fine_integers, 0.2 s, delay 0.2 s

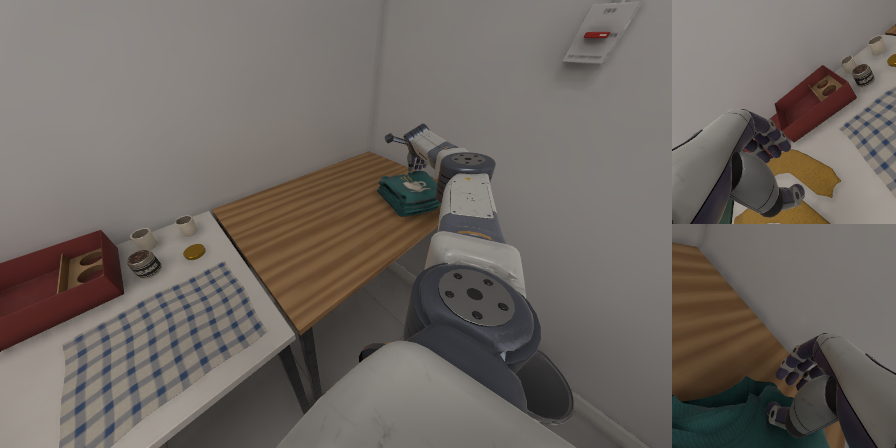R 383 -944 101, 3 -18 -98, 16 -97 19, 29, tips 15 26 124, 21 69 125, 4 70 125, -13 68 122, -28 70 110. L 485 265 267, 25 -6 -97, -94 22 -26, 41, tips 15 -18 124, 21 -75 126, 4 -75 125, -12 -75 121, -28 -77 109. Base. Head -52 40. Camera 102 -67 528, 47 -60 -64, -79 -62 0
38301,-94357,10133,29439,2489,262,2872,1509,2562,12383,2084,6883,12525,392,6984,12534,-1261,6801,12175,-2794,6988,10952,48464,26483,26687,-18366,23246,-3011,4136,1527,-1849,12449,2081,-7476,12552,395,-7495,12522,-1249,-7531,12142,-2790,-7729,10946,0,0,0,-9082,6985

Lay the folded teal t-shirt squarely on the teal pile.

38223,-94338,8350,29581,2637,312,2486,1480,2549,12476,2081,6850,12477,394,6813,12526,-1262,6854,12179,-2705,7047,10899,48461,26477,26690,-18365,23246,-3012,4178,1548,-1807,12448,2078,-7480,12550,399,-7500,12518,-1245,-7535,12139,-2784,-7746,10945,0,0,-5,-9080,6985
